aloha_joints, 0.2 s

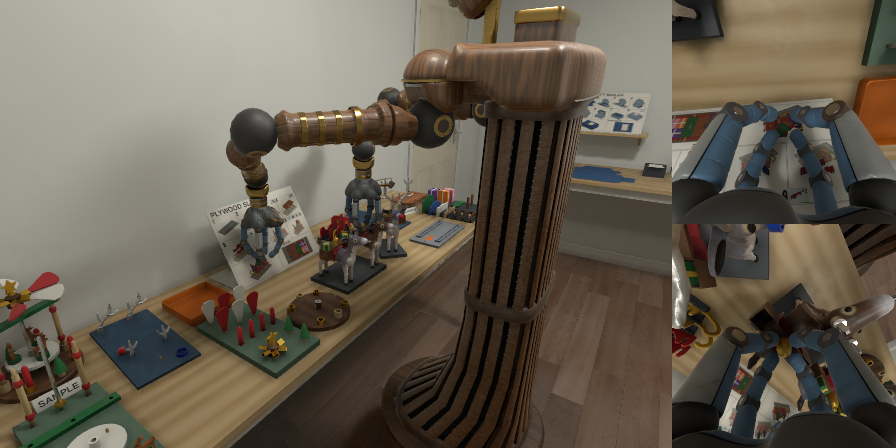R joints 13 93 -110 126 81 -73 16, 409 70 177, 0 0 -100, -13 99 0, 28, tips 0 -24 179, 23 0 179, 0 24 179, -24 0 179. L joints 59 93 -117 105 86 -64 -4, 628 374 112, -1 0 -100, -65 76 0, 34, tips 0 27 178, 27 0 179, 0 -26 178, -26 0 179. Torso joints 385. Base. Camera -379 1232 711, 58 -73 -35, -79 -61 -2
[1.038, 1.619, -2.038, 1.832, 1.497, -1.110, -0.070, 0.17, 0.000, 0.027, 0.178, 0.027, 0.000, 0.179, 0.000, -0.026, 0.178, -0.026, 0.000, 0.179, 0.231, 1.626, -1.912, 2.202, 1.407, -1.268, 0.284, 0.15, 0.000, -0.024, 0.179, 0.023, 0.000, 0.179, 0.000, 0.024, 0.179, -0.024, 0.000, 0.179, 0.385, 0.000, 0.000, 0.000]

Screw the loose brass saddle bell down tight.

[1.038, 1.619, -2.038, 1.832, 1.497, -1.110, -0.070, 0.17, 0.000, 0.027, 0.178, 0.027, 0.000, 0.178, 0.000, -0.027, 0.179, -0.026, 0.000, 0.179, 0.231, 1.625, -1.912, 2.203, 1.407, -1.268, 0.290, 0.12, 0.000, -0.020, 0.179, 0.020, 0.000, 0.178, 0.000, 0.020, 0.179, -0.020, 0.000, 0.179, 0.385, 0.000, 0.000, 0.000]
